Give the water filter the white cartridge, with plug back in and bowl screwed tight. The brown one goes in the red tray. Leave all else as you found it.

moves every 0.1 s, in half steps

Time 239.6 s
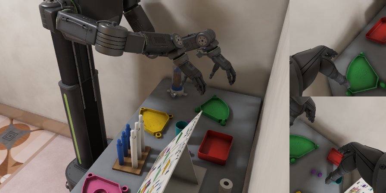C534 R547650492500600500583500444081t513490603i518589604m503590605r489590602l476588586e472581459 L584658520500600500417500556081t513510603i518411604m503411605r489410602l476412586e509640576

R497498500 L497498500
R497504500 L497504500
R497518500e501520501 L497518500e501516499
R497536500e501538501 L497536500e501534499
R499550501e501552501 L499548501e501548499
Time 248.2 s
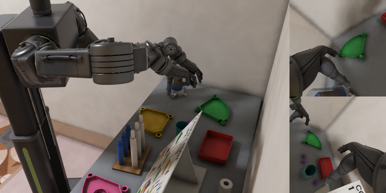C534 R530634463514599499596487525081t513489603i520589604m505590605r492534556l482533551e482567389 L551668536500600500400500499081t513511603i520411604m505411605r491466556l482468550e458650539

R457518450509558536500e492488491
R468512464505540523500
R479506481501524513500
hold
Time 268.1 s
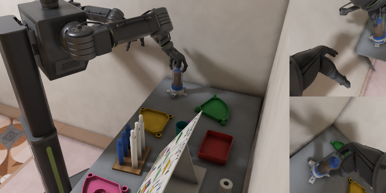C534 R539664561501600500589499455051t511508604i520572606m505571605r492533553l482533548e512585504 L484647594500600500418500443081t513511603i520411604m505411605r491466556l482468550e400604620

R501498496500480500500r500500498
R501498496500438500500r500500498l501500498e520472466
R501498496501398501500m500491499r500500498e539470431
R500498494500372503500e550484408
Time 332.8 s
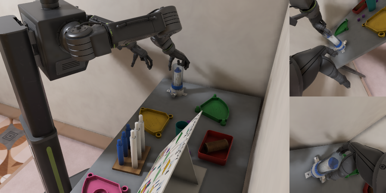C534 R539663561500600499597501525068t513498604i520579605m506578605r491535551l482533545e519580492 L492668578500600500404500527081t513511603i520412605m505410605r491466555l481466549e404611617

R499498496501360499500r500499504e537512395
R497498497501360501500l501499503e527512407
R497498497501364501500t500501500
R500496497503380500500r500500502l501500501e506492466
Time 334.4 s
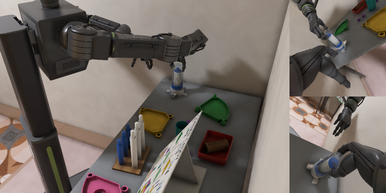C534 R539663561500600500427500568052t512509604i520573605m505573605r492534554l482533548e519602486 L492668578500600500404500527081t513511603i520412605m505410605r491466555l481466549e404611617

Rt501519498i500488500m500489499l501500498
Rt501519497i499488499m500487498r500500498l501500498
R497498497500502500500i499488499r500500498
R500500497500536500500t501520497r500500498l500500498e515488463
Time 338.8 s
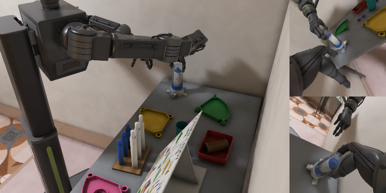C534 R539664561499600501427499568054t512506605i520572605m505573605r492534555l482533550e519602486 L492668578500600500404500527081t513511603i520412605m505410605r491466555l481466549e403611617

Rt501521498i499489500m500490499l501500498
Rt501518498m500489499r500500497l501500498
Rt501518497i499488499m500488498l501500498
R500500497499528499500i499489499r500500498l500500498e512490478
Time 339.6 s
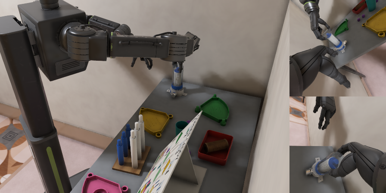C534 R539664561501600498478502597050t514508605i520571605m505571605r492533550l482533545e524597474 L492668578500600500404500527081t513511603i520412605m505410605r491466555l481466549e403612617

R497500497504610501500
R497500494503594503500e500416514
R496500496501588501500e501478501
R496500496500602500500t498519498m500490498r499501499l500501499
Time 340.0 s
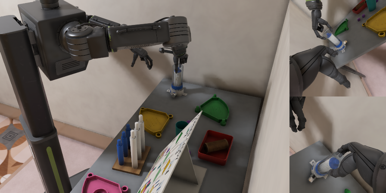C534 R539664561499600499533501595050t512509604i520571605m505571605r492533548l482533544e525583474 L492669578500600500404500527081t513511603i520412605m505410605r491466555l481466549e404611617

R500500494501622499500
R501498496503636497500e491536542
R501498496501640499500e482522576
R500500497499642499500m500488498r500501500l500501500e471508597
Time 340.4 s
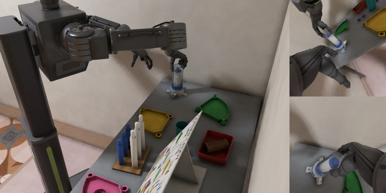C534 R539664561499600500589501546050t513508605i520571605m506572605r491534548l482534543e524589478 L492668578500600500404500527081t513511603i520412605m505410605r491466555l481466549e403612617

R499500496499642499500e458484618
R497502494499640499500e444472632 Le504500499
R497500494499630499500t500513499i499493500m499493500e434468627 Le504500499
R496498496499596499500t500504500i500498500m500498500
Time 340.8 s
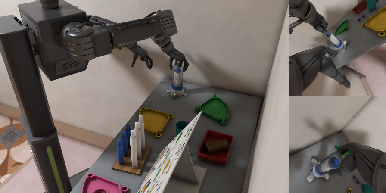C534 R539664561500600500596500470051t513508605i521571605m506571605r491535548l482535543e516585498 L492669578500600500404500527081t513511603i520412605m505410605r491466555l481466549e404611617

R496498496499556499500t499500500i500501500m500501500e464496557
R496500496500524500500t499499500i500501500m500501500
R497500494500498500500t499498500i499502500m500502500
R499498496501454501500t499498500i499502500m500502500
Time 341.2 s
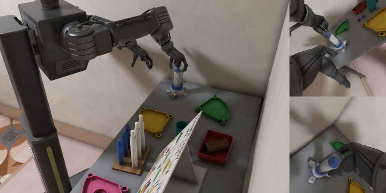C534 R539664561500600500590500457055t513506605i521573605m506573605r491535548l482535543e512584504 L492668578500600500404500527081t513511603i520412605m505410605r491466555l481466549e404611617

R500498497500408500500t500494500i499506500m500506500r500500501l500499501
R500498497501376501500i500506500m499505500l500500502e550484413
R497498497500364500500i500504500r500499505l500499504e551498398
R497498497501360501500r500499504l500499502
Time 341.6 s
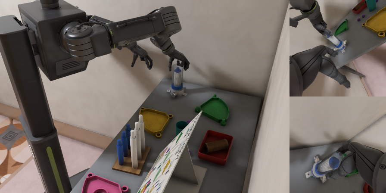C534 R539664561500600499597500523066t513500605i520579605m505579605r492534550l481534546e518581492 L492668578500600500404500527081t513511603i520412605m505410605r491466555l481466549e403611617

R497496497503360500500l501498503e539512393
R497496497501360501500r500500502l501499503e529514406
R497498497501364501500
R500496497503380500500r500500502
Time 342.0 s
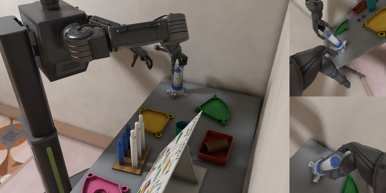C534 R538665560499600497552503586066t513500605i520579605m505579605r492534553l482533549e524582477 L492668578500600500404500527081t513511603i520412605m505410605r491466555l481466549e403612617

R503494500506398497500r500500502l500500501e505504482
R503492503506414497500l500500501e506548472 Le503498497
R503494503504414499500
R503498497501404501500
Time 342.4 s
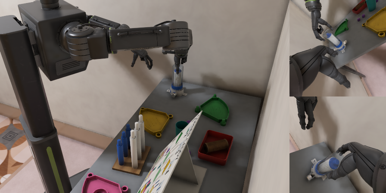C534 R539664561501600498502502600066t513500605i520579605m505579605r492534555l482533550e525586473 L492668578500600500404500527081t513511603i520412605m505410605r491466555l481466549e403611617

R500498494503390503500
R497498497503378503500
R494498500504376501500t500502500i500497500m500496500
R493498501504406501500t500507500i500492500m500491500
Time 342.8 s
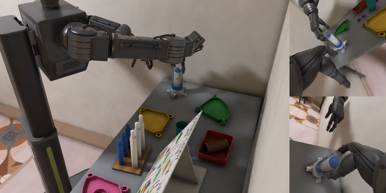C534 R539664561500600499440501580064t513501605i520577605m505577605r492534555l482533550e522601479 L492668578500600500404500527081t513511603i520412605m505410605r491466555l481466549e403612617

R493498498504442501500t500510500i500489500m500488500
R494498497t500510500i500495500m500495500
Rt500499500i500496500m500501500
Rt500503500i499498500m500498500
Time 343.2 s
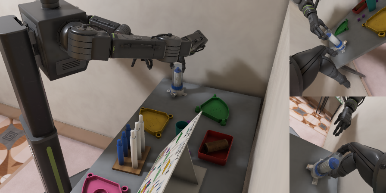C534 R539664561499600501427499568054t513505605i520571606m505572605r492534555l482533550e519603486 L492668578500600500404500527081t513511603i520412605m505410605r491466555l481466549e403612617

Rt500511500i499494500m500493499r500500498l500500498
Rt501520498i499491499m500489498l501500498
Rr500500497
R500498497499528499500t501519498i500490499m500489498l501501498e512490475
R500498497499572499500t500519497r500500498
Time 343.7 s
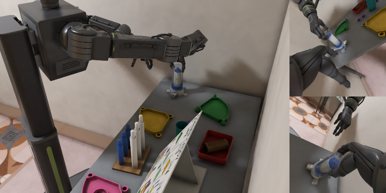C534 R539664561500600500429500570050t513507605i520570605m505570605r492534552l483533548e520602485 L492668578500600500404500527081t513511603i520412605m505410605r491466555l481466549e403612617

R500498497499608499500i499490499r500500498l500500498
R499498496501628499500r500500498l500500498e530438421
R497498497503624500500e519406462
R497498497504608501500m500488498r500500498l500500498
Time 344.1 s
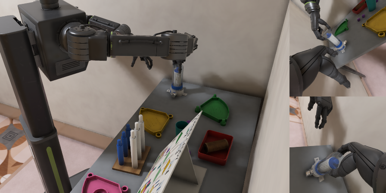C534 R539664561501600498486502599050t514508605i521570605m505571605r492534550l482533545e524593473 L492668578500600500404500527081t513511603i520412605m505410605r491466555l481466549e403612617

R497498494504592501500e500412517
R494500494503586503500e500468508
R494500494501598501500t500519498r500501498l500501499e500514500 Le503500500
R499498496501618501500e498538513 Le503500500
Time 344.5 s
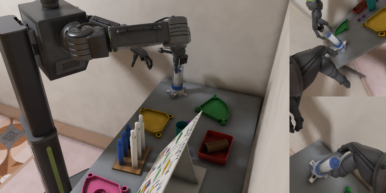C534 R539664561499600499538501592050t511508604i520570605m506571605r492534549l482533544e525584473 L492669578500600500404500527081t513511603i520412605m505410605r491466555l481466549e403611617

R501498496501634499500
R500498497501642499500e483530566
R497498497500642497500e473516593
R496500496499642499500e460488617
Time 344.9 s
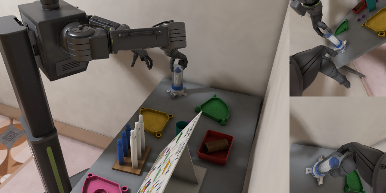C534 R539664561499600500592501539050t513508605i521570605m506571605r492535547l482534543e523589482 L492668578500600500404500527081t513511603i520412605m505410605r491466555l481466549e404612617

R496500496497640500500t501518498m499488498r500501499l500501499e447472632
R496500496497634500500t501514499i499492500m499491499r500501500e435470632
R496498496499602499500t500505500i500497500m500497500l501500500e443484599 Le504498499
R496498496499562499500t499500500i500501500m500501500r500499500l500499501
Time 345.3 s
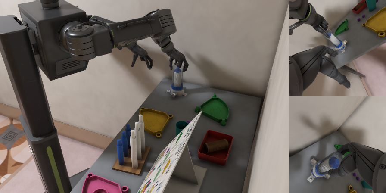C534 R539664561500600500594500466051t514507605i521570605m506571605r492535547l482535543e514584501 L492668578500600500404500527081t513511603i520412605m505410605r491466555l481466549e404611617

R496498496t499499500i500501500m500501500r500499500
R496498496500502500500t499498500i500502500m500502500
R497498497500458500500t500498500i500502500m500502500
R499498499500414500500t500494500i499506500m500506500r500500501l500500501
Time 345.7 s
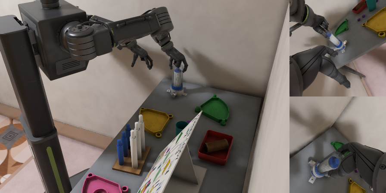C534 R539664561500600500592500461056t513505605i521573605m506573605r492535547l481534544e512584503 L492668578500600500404500527081t513511603i520412605m505410605r491466555l481466549e404611617

R500500497500380500500t500495500i499507500m500506500r500500503e547480416
R499498496500366500500i499505500m500504500r500499503l501499504e551494398
R497498494501360501500r500499506l501499504
R499496496501358501500t499499500l501499503e540510392
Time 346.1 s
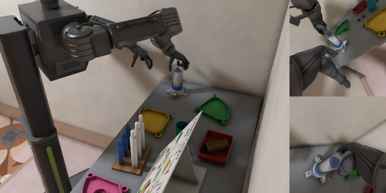C534 R539665561500600499595500530066t513500605i520579605m506579605r492534551l482533547e520581489 L492668578500600500404500527081t513511603i520412605m505410605r491466555l481466549e404611617

R497496497501358501500e530514404
R497498497501362501500i500499500l500500501
R499498499503380500500r500500501l500500502
R503496500504400499500e503500483
